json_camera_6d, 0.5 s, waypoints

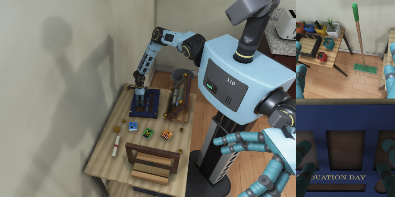R -54 6 1437, 2 69 72, 11 -72 68, 93, tips 19 -53 131, 19 57 132, -19 54 132, -19 -53 132. L 171 143 385, -79 52 33, -1 -55 84, 112, tips 19 66 131, 19 -66 131, -19 -66 131, -19 66 131. Base. Camera 1089, -2 -68 -73
{"right": {"position": [-0.054, 0.006, 1.437], "rotation": [-0.994, -0.063, 0.092, 0.109, -0.722, 0.683], "gripper": 0.093, "thumb": [0.019, -0.053, 0.131], "index": [0.019, 0.057, 0.132], "middle": [-0.019, 0.054, 0.132], "ring": [-0.019, -0.053, 0.132]}, "left": {"position": [0.171, 0.143, 0.385], "rotation": [-0.619, -0.654, -0.434, -0.010, -0.546, 0.838], "gripper": 0.112, "thumb": [0.019, 0.066, 0.131], "index": [0.019, -0.066, 0.131], "middle": [-0.019, -0.066, 0.131], "ring": [-0.019, 0.066, 0.131]}, "base": [0.000, 0.000, 0.000]}

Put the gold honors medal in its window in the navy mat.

{"right": {"position": [-0.109, 0.037, 1.344], "rotation": [-0.957, -0.055, -0.284, -0.167, -0.695, 0.700], "gripper": 0.060, "thumb": [0.019, -0.037, 0.131], "index": [0.019, 0.038, 0.131], "middle": [-0.019, 0.040, 0.131], "ring": [-0.019, -0.040, 0.131]}, "left": {"position": [0.171, 0.143, 0.385], "rotation": [-0.618, -0.655, -0.434, -0.011, -0.546, 0.838], "gripper": 0.112, "thumb": [0.019, 0.066, 0.131], "index": [0.019, -0.066, 0.131], "middle": [-0.019, -0.066, 0.131], "ring": [-0.019, 0.066, 0.131]}, "base": [0.000, 0.000, 0.000]}
